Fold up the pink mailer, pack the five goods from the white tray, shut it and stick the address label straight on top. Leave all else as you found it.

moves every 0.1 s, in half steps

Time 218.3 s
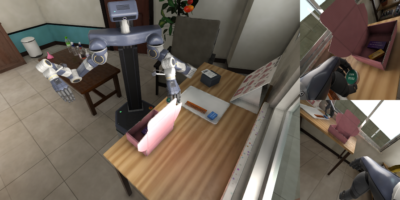C544 R364668438513598489574483435084t515497624i521596626m504596625r488598622l473597606e344677510 L529673430500600500473500596042t515482624i522424625m504426625r487431621l472410609e573664502

L415496438500492500500t502482496e461470399
L426498424498490501500e452470405
L433498418498490501500
L436500415500490500500
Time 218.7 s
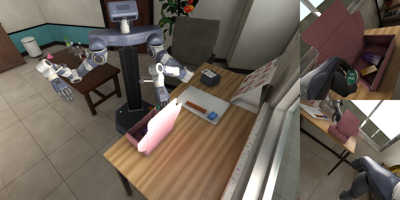C544 R364668437513598489574483435084t515497624i521596626m504596625r488598622l473597606e344677510 L512673413500600501466499594042t516481624i522424625m504426625r487431621l472410609e563657480

L438500415498490501500
L438500415498490501500
L436500415498490501500e424470439
L438498415498490501500e419466445
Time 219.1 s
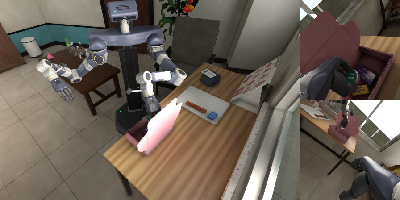C544 R364668437513598489574483435084t515497624i521596626m504596625r488598622l473597606e344677510 L499673396500600501460499591042t516481624i522424625m504426625r487431621l472410609e546651465

L438500415498490501500e413466451
L442506420498492501500e411472459
L460528442498494501500e436490478
L481552466
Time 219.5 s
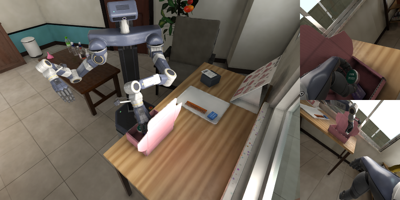C544 R364668437513598489574483435084t515497624i521596626m504596625r488598622l473597606e344677510 L486677378500600501454499589042t516481624i522424625m504426625r487431621l472410609e528645457

L496572486
L504582499
L505576503
L502562501
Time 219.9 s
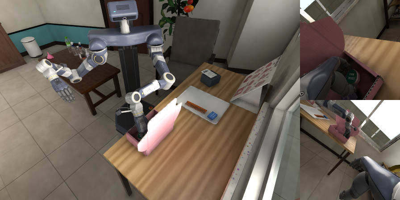C544 R364668437513598489574483435084t515497624i521596626m504596625r488598622l473597606e344677510 L485694377500600501454499589042t516481624i522424625m504426625r487431621l472410609e527654458

L501546502
L501532504
L503516503
L502504501498498501500
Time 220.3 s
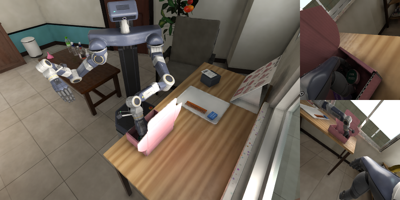C544 R364668437513598489574483435084t515497624i521596626m504596625r488598622l473597606e344677510 L485700377500600501454499589042t516481624i522424625m504426625r487431621l472410609e526658459

hold
hold
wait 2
L503498503
L505498503
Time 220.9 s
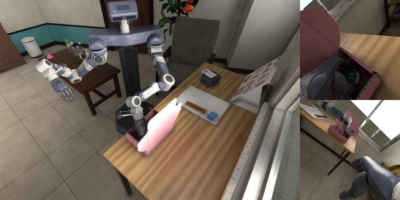C544 R364668437513598489574483435084t515497624i521596626m504596625r488598622l473597606e344677510 L486700377500600500453500588042t516481624i522424625m504426625r487431621l472410609e527658459

hold
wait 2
Lt501491499i499506500m500503500
Lt499500500i500501500m500501500
Lt500502500i500499500m500499500r500498500l500499499
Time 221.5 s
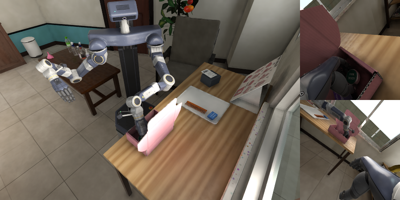C544 R364668437513598489574483435084t515497624i521596626m504596625r488598622l473597606e344677510 L486700377500600500453500588044t516482624i521423626m504425626r487431621l472410609e527658459

Lt500503500i500497500m500497500r500497500l500497499
Lt500503500i500496500m500496500r500495500l500496498
Lt500507500i500492500m500491500r500488500l500493497
Lt500508500m500491500r500486500l500493497
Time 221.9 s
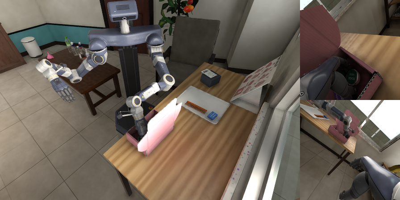C544 R364668437513598489574483435084t515497624i521596626m504596625r488598622l473597606e344677510 L486700377500600500453500588053t515487624i522418626m504420626r487425621l473408608e527658459

Lr500488500l499495498
Ll499499500
Ll500502501
Li499500500l500504501
Ll500505502
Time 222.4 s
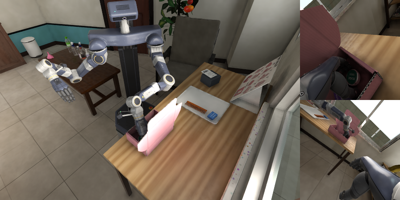C544 R364668437513598489574483435084t515497624i521596626m504596625r488598622l473597606e344677510 L486700377500600500453500588064t515493624i521414625m504414626r487413621l473408608e527658459

L501496502l500504501
hold
L502488501
L503474503e500482492
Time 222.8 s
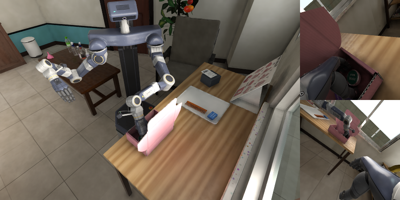C544 R364668437513598489574483435084t515497624i521596626m504596625r488598622l473597606e344677510 L486699377500600500453500588064t515493624i521414625m504414626r487413621l473411609e527658459

L501450504e502472491
L501424502e497462488
L503410503e499454488
L507410511
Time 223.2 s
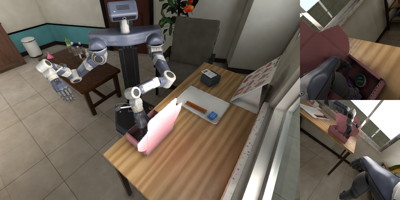C544 R364668438513598489574483435084t515497624i521596626m504596625r488598622l473597606e344677510 L486682377500600500453500588064t515493624i521414625m504414626r487413621l473411609e527650457

L523428531500498500500
L545458561
L566480584502496499500
L576494600502494499500e584528544
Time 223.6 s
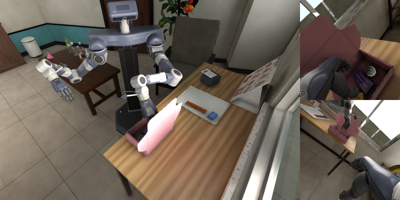C544 R364668437513598489574483435084t515497624i521596626m504596625r488598622l473597606e344677510 L497673392500600500451500587064t515493624i521414625m504414626r487413621l473411609e539649461

L578500606502494499500e587532556
L578502608502494499500e580532562
L580500607502494499500e585514571
L580500607502494499500e596478582
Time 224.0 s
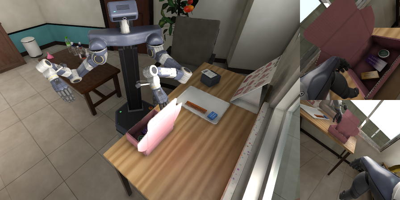C544 R364668437513598489574483435084t515497624i521596626m504596625r488598622l473597606e344677510 L514673415500600499447501585064t515493624i521414625m504414626r487413621l473411609e558654474

L584502600502494501500e597446594
L590504584502494501500e591444608
L600504558502494501500e565474607
L612504526502494501500e544502598
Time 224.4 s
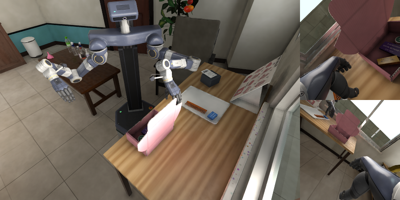C544 R364668438513598489574483435084t515497624i521596626m504596625r488598622l473597606e344677510 L535674430500600500443500582064t515493624i521414625m504414626r487413621l473411609e577646497

L623504503502494499500e528512584
L628504491500494500500e519510573
L629504487500494500500e511516557
L629504487e505518544
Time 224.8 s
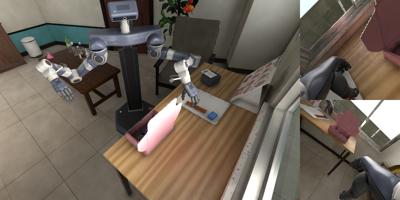C544 R364668438513598489574483435084t515497624i521596626m504596625r488598622l473597606e344677510 L564675427500600501440499580064t515493624i521414625m504414626r487413621l473411609e582648514

L629504487499496498500
L629502487498494499500
L628504485498494501500e502496506
L626506485500494500500e501490498
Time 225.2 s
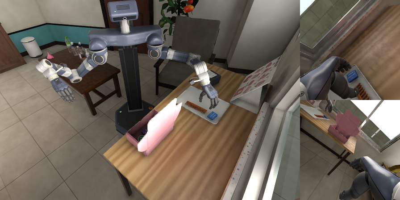C544 R364668438513598489574483435084t515497624i521596626m504596625r488598622l473597606e344677510 L593676424499600501437499577064t515493624i521414625m504414626r487413621l473411609e583650519

L605518489e498502494
L564542491498498499500e496520499
L528546497e496522501
L508524500499498498500
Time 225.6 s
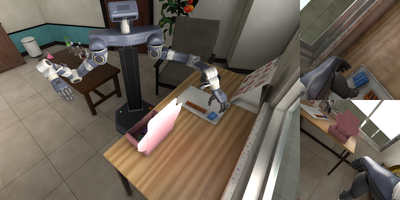C544 R365668437513598489574483435084t515497624i521596626m504596625r488598622l473597606e344677510 L605684422499600500436499577064t515493624i521414625m504414626r487413621l473411609e582652518

hold
hold
hold
hold
L498500501
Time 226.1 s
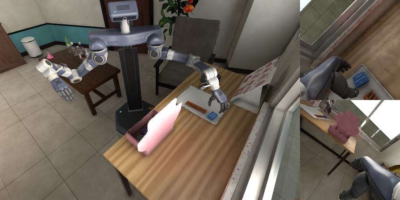C544 R365668438513598489574483435084t515497624i521596626m504596625r488598622l473597606e344677509 L605684422500600500435500576064t515493624i521414625m504414626r487413621l473411609e582652518

L496500499
hold
hold
hold
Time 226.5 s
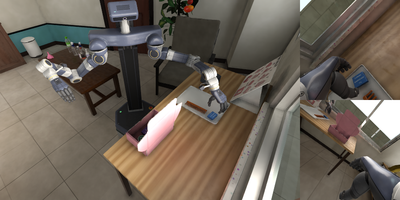C544 R364668438513598489574483435084t515497624i521596626m504596625r488598622l473597606e344677510 L605684422500600500435500576064t515493624i521414625m504414626r487413621l473411609e582652518

L501524502500502500500t500495500i500505500m500505500r500505500l500506500
L500548500500504500500
L500554500t500495500i500505500m500505500r500505500l500505500
L501546502t499496500i500505500m500506500r500505500l500506500
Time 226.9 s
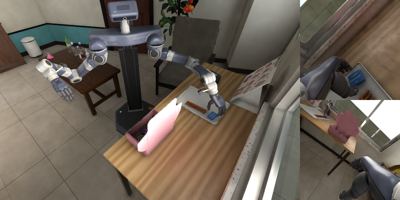C544 R365668437513598489574483435084t515497624i521596626m504596625r488598622l473597606e344677509 L605694421500600500437499577054t516488624i521419625m504419626r487418621l473417609e581657519

L501542502t499496500i500505500m500506500r500505500l500506500
L501536502t500496500i500505500m500506500r500505500l500506500e495514505
L499522502t500496500i500505500m500506500r500505500l500505500
Lt500496500i500505500m500506500r500505500l500505500
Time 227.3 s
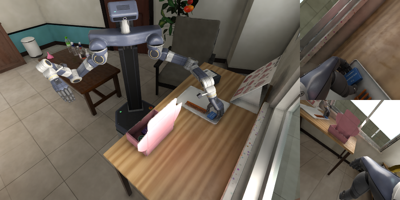C544 R365668438513598489574483435084t515497624i521596626m504596625r488598622l473597606e344677510 L605700421500600500437500577042t515483624i521426626m504427626r487425621l473425609e580660519

Lt500496500i500505500m500506500r500505500l500505500
Lt500499500i500505500m500506500r500505500l500505500
Lt500497500i500502500m500502499r500507500l500505500
Lt501489498i500504499m500502498l500503500
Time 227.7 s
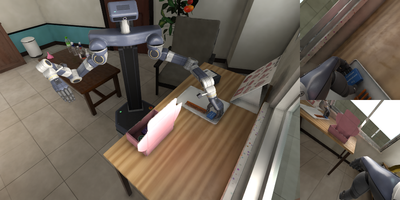C544 R364668438513598489574483435084t515497624i521596626m504596625r488598622l473597606e344677510 L605700421500600500437500577040t515484625i521429626m504430626r487431621l473432609e580660519

Lt501481496i500507498m500503498
Lt501479496i500508498m500504499
Lt500480496i500511498m500506499l500501500
Lr500503499
L501492502
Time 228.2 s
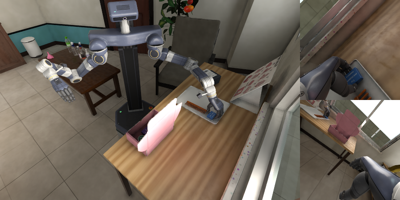C544 R364668438513598489574483435084t515497624i521596626m504596625r488598622l473597606e344677510 L605700421500600500437500577037t516481624i521429626m504430626r487431622l473433609e580660519

L501460502l500501500
L496428501
L480420503e511462495
L456432507e508468500
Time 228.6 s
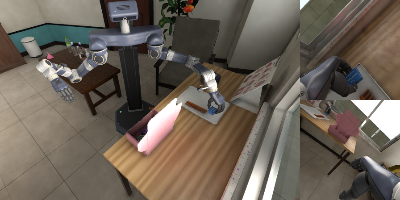C544 R365668438513598489574483435084t515497624i521596626m504596625r488598622l473597606e344677510 L602686422500600500437500577037t516481624i521429626m504430626r487432622l473434609e581655519

L426452511500498500500e504482501
L398470514e501494498
L382480517500496500500e499498490
L376482516t499480496r501503499e499494480
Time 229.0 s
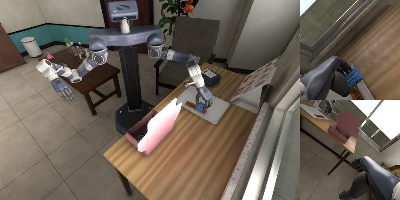C544 R365668438513598489574483435084t515497624i521596626m504596625r488598622l473597606e344677510 L582680424500600500435500576037t516481624i521429626m504430626r487432622l473434609e582653519

L376482516500498500500
L376484516502496501500
L376484516502496501500e491488440
L374482517e483482428
